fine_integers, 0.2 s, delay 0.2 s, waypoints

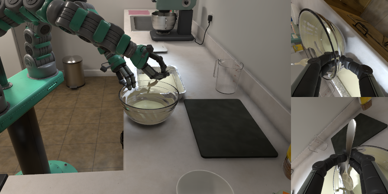R 862 -109 213, 78 30 -55, -5 -85 -53, 0, tips 0 9 133, 12 15 146, -12 15 147. L 702 -59 96, 60 -30 -75, -59 47 -66, 1, tips 0 8 144, 12 -9 147, -12 -9 146. Camera 996 -954 597, -21 84 -51, 97 25 2
86150,-10887,21275,-23789,3807,-11195,0,0,876,13318,1152,1529,14647,-1151,1509,14690,70152,-5943,9627,-11835,23077,-7956,51,0,833,14441,1151,-944,14670,-1151,-912,14633

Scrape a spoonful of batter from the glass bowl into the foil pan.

84910,-15212,14531,-23600,8025,-11052,0,0,1225,13200,1151,1063,14628,-1151,1147,14527,70178,-5885,9700,-11778,23050,-8099,0,0,-735,13802,1152,1599,13222,-1151,1755,12884
